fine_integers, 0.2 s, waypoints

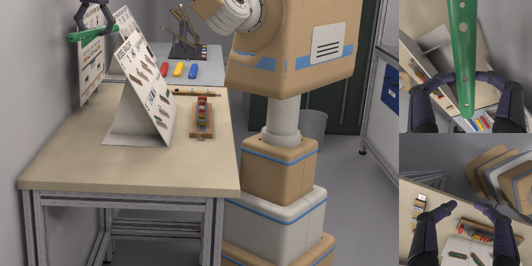R 267 -149 110, 0 0 -100, -87 50 0, 33, tips 0 -25 146, 0 25 146. L 445 368 284, 1 0 -100, 96 29 1, 30, tips 0 24 129, 0 -23 130. Base. Camera -785 1328 548, 61 -72 -34, -75 -66 4
26709,-14936,10981,15740,-27162,18,3318,0,-2503,14608,0,2475,14619,44507,36782,28398,18728,25161,88,3004,0,2370,12947,0,-2294,12958,0,0,0

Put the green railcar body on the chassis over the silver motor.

26721,-14956,10970,15743,-27171,21,3290,0,-2578,14608,0,2453,14618,40490,33491,31369,21599,22830,-26,1564,0,1541,12593,0,-1028,12423,6,2,-3
